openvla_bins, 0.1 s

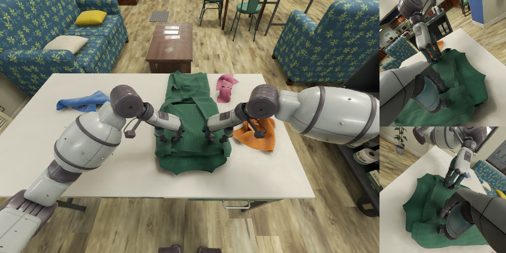R 116 53 645, 5 58 81, -97 -15 17, 21, tips 22 37 153, 30 78 155, 6 79 154. L -84 52 644, -4 58 81, -98 15 -15, 21, tips 21 -37 153, 30 -79 154, 6 -78 155. Base. Head 0 55. Camera 1421, 0 -57 -82

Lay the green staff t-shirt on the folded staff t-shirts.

129 128 128 128 128 128 26 128 128 128 128 128 128 128 128 128 127 128 128 128 128 128 28 128 128 128 128 128 128 128 129 128 128 128 128 128 128
